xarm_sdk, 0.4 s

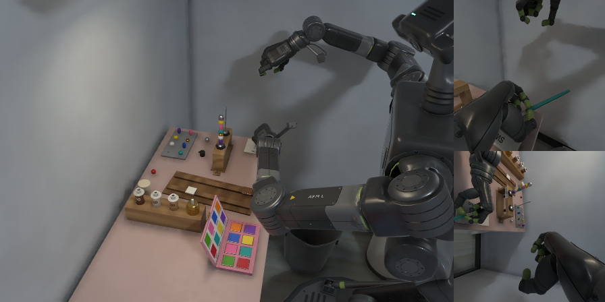R 500 -442 222, 40 -30 -87, 60 80 0, 23, tips 16 21 106, 17 73 107, 6 44 74, -10 40 66, -22 39 60. L 422 -322 31, -27 -67 -69, -77 58 -26, 0, tips 18 -36 106, 19 -54 107, 7 -45 62, -10 -43 56, -22 -42 51. Base. Camera 204 805 824, 27 -75 -60, -93 -36 3
right.set_servo_cartesian([500.3, -441.7, 222.3, 179.8, 29.8, 143.1])
right.set_gripper_position(201)
right.move_thumb(16.5, 20.5, 106.0)
right.move_index(16.7, 72.7, 107.3)
right.move_middle(6.1, 43.7, 73.9)
right.move_ring(-9.7, 40.4, 66.1)
right.move_little(-21.7, 39.1, 59.6)
left.set_servo_cartesian([421.8, -322.3, 30.9, -159.7, -42.2, -140.8])
left.set_gripper_position(0)
left.move_thumb(18.1, -36.2, 106.0)
left.move_index(19.1, -54.2, 107.4)
left.move_middle(6.6, -45.2, 62.4)
left.move_ring(-10.4, -42.7, 55.6)
left.move_little(-21.9, -41.8, 50.7)
base.move(0.0, 0.0, 0.0)

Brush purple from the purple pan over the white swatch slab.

right.set_servo_cartesian([500.5, -441.3, 222.2, 179.8, 29.9, 143.1])
right.set_gripper_position(203)
right.move_thumb(16.3, 20.8, 106.0)
right.move_index(16.4, 73.4, 107.1)
right.move_middle(6.1, 43.7, 74.0)
right.move_ring(-9.7, 40.6, 66.1)
right.move_little(-20.8, 38.6, 59.8)
left.set_servo_cartesian([438.3, -309.7, 30.4, -159.6, -42.2, -140.9])
left.move_thumb(18.3, -42.2, 103.2)
left.move_index(20.5, -47.0, 102.5)
left.move_middle(6.6, -45.3, 62.4)
left.move_ring(-10.2, -42.6, 55.6)
left.move_little(-21.5, -41.7, 50.8)
base.move(0.1, 0.0, 0.0)
